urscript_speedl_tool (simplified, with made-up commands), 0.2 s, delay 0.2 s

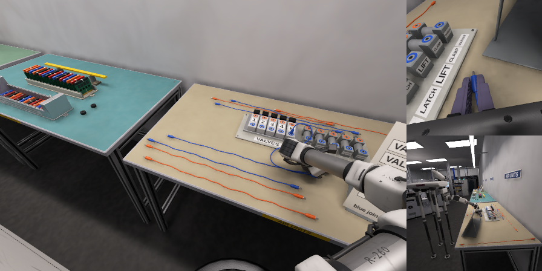R 488 577 422, 85 52 2, 2 0 -100, 10. Base. Camera 592, 0 69 73, 100 0 0

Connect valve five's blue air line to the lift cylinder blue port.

speedl(in_tool([0.080, 0.002, -0.071, 0.06, -0.41, -0.03]), a=5)
rq_move(254)
set_base([0.000, 0.000, 0.00])
